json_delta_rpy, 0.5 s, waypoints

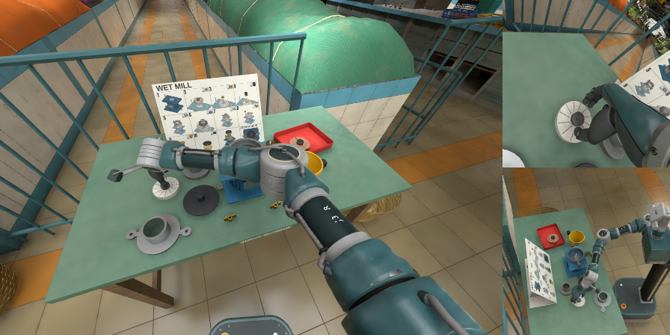R 562 289 54, 0 1 -100, 83 56 1, 51, tips 15 15 125, 23 80 126, 6 81 125, -10 40 66, -22 39 60. Base. Head -3 47. Camera 133 -5 570, 67 -4 -74, -6 -100 0

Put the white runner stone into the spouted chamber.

{"arm": {"position": {"x": -0.2, "y": 0.3, "z": -25.1}, "rotation": {"roll": 0.0, "pitch": 0.1, "yaw": 0.1}, "grip": 0.36, "thumb": {"thumb_x": 0.0, "thumb_y": 12.0, "thumb_z": -1.1}, "index": {"index_x": 0.0, "index_y": -9.6, "index_z": -1.2}, "middle": {"middle_x": 0.0, "middle_y": -9.6, "middle_z": -1.2}, "ring": {"ring_x": 0.0, "ring_y": 0.0, "ring_z": -1.1}, "little": {"little_x": 0.1, "little_y": 0.2, "little_z": -1.1}}, "base": {"forward": -0.2, "left": 0.1, "turn_left": 0.0}, "head": {"pan": -0.1, "tilt": 0.0}}
